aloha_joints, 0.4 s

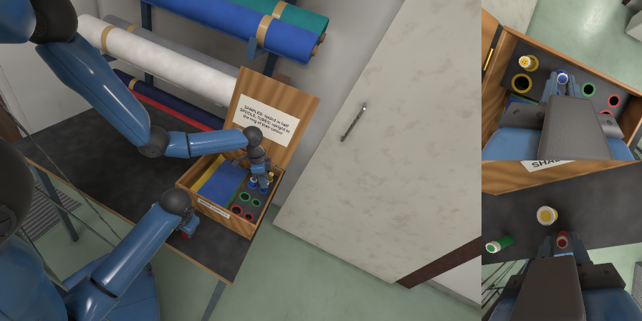R joints -39 -12 117 1 -90 -4, 337 0 49, 19 18 -97, 69 -73 0, 38. L joints -7 25 76 12 -76 -26, 672 101 94, 40 -25 -88, -53 -85 0, 21. Torso joints 715. Base. Camera 217 -378 753, 41 62 -67, 91 -35 22
[-0.115, 0.439, 1.326, 0.212, -1.325, -0.446, 0.22, -0.684, -0.208, 2.045, 0.019, -1.575, -0.069, 0.40, 0.715, 0.000, 0.000, 0.000]

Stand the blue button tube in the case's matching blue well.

[-0.115, 0.440, 1.315, 0.213, -1.313, -0.449, 0.18, -0.684, -0.208, 2.045, 0.019, -1.575, -0.069, 0.40, 0.715, 0.000, 0.000, 0.000]
